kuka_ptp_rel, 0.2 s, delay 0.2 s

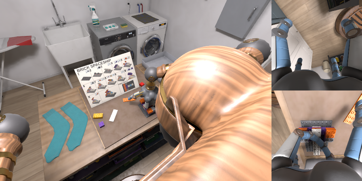R joints 102 92 -121 131 69 -66 99, 358 -517 927, 1 0 -100, 41 -91 0, 0, tips 0 -7 162, 138 0 163, 0 8 162, -141 0 161. L joints -28 76 87 116 -79 -98 4, 554 476 1067, 0 0 -100, 0 -100 0, 195, tips 0 110 179, 110 0 179, 0 -110 179, -110 0 179. Torso joints 423. Base. Head -50 48. Camera 85 -62 1666, 43 -51 -75, -76 -65 0

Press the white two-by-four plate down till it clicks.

R: PTP_REL {A1 -0.21, A2 -0.43, A3 -0.29, A4 -0.42, A5 -0.35, A6 0.06, A7 0.00}
R: SET_thumb({thumb_x 0.0, thumb_y 4.7, thumb_z -4.8})
R: SET_index({index_x -6.3, index_y 0.0, index_z 3.6})
R: SET_middle({middle_x -0.1, middle_y -6.8, middle_z -7.0})
R: SET_ring({ring_x 5.5, ring_y 0.0, ring_z 3.9})
L: PTP_REL {A1 -0.05, A2 0.01, A3 -0.02, A4 -0.03, A5 -0.03, A6 0.01, A7 0.08}
